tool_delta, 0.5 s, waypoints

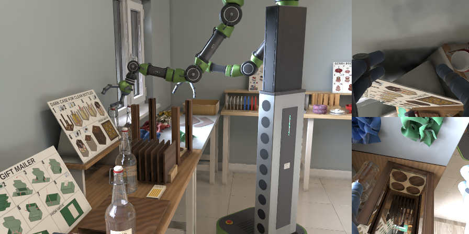R 56 330 2279, -22 91 -36, 98 21 -6, 126, tips 0 -75 145, 12 74 146, -12 74 146. L -387 294 1867, -79 49 -38, 44 87 21, 69, tips 0 44 145, 12 -42 146, -12 -43 146. Base. Camera 1414, 0 21 98, 100 1 0

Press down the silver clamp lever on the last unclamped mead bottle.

R500500500t500500500i500500500m500500500 L555506518500513507499t500499500i500500500 B500500500
